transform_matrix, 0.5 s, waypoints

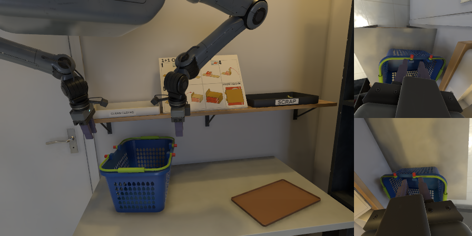R 220 -362 1132, 28 -19 -94, -77 54 -34, 30. L 432 -63 1132, 28 -20 -94, 77 -54 34, 30. Base. Camera -467 66 1372, 83 -51 -23, -53 -85 -5
right matrix: -0.573 -0.769 0.284 0.220 -0.819 0.540 -0.194 -0.362 -0.004 -0.344 -0.939 1.132; gripper: 0.030
left matrix: 0.577 0.768 0.279 0.432 0.817 -0.541 -0.200 -0.063 -0.002 0.343 -0.939 1.132; gripper: 0.030
base: 0.000 0.000 0.000

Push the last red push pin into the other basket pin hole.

right matrix: -0.574 -0.768 0.282 0.219 -0.819 0.540 -0.196 -0.362 -0.002 -0.343 -0.939 1.133
left matrix: 0.576 0.769 0.277 0.432 0.817 -0.542 -0.197 -0.063 -0.002 0.340 -0.940 1.132
